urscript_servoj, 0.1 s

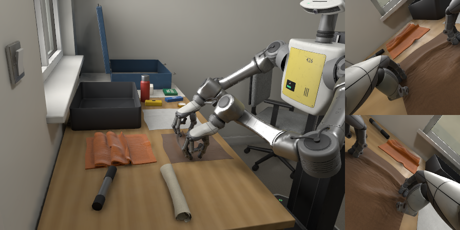R joints 40 37 -56 121 19 -92 71, 592 -106 16, 0 0 -100, 100 2 0, 24, tips 16 32 133, 25 72 135, 7 72 135, -11 43 71. L joints 50 43 -67 119 25 -83 79, 608 98 16, 0 -1 -100, -100 7 0, 21, tips 16 -33 133, 26 -71 135, 7 -71 135, -11 -43 71. Torso joints 642. Base. Camera 953 1004 551, -24 -90 -36, -97 24 5
servoj([0.6953, 0.6390, -0.9692, 2.1088, 0.3377, -1.6112, 1.2420]) # right
rq_move(197) # right
set_thumb([0.016, 0.032, 0.133]) # right
set_index([0.025, 0.072, 0.135]) # right
set_middle([0.007, 0.072, 0.135]) # right
set_ring([-0.011, 0.043, 0.071]) # right
servoj([0.8684, 0.7477, -1.1643, 2.0786, 0.4441, -1.4539, 1.3726]) # left
rq_move(203) # left
set_thumb([0.016, -0.033, 0.133]) # left
set_index([0.026, -0.071, 0.135]) # left
set_middle([0.007, -0.071, 0.135]) # left
set_ring([-0.011, -0.043, 0.071]) # left
set_torso([0.642])
set_base([0.000, 0.000, 0.0000])

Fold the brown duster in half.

servoj([0.6912, 0.6383, -0.9715, 2.1115, 0.3412, -1.6160, 1.2430]) # right
rq_move(255) # right
set_thumb([0.019, 0.067, 0.118]) # right
set_index([0.023, 0.053, 0.129]) # right
set_middle([0.006, 0.055, 0.128]) # right
set_ring([-0.011, 0.043, 0.068]) # right
servoj([0.8664, 0.7484, -1.1661, 2.0813, 0.4480, -1.4575, 1.3726]) # left
set_thumb([0.015, -0.031, 0.134]) # left
set_index([0.026, -0.069, 0.135]) # left
set_middle([0.007, -0.069, 0.135]) # left
set_ring([-0.011, -0.043, 0.072]) # left
set_base([0.000, 0.000, -0.0001])
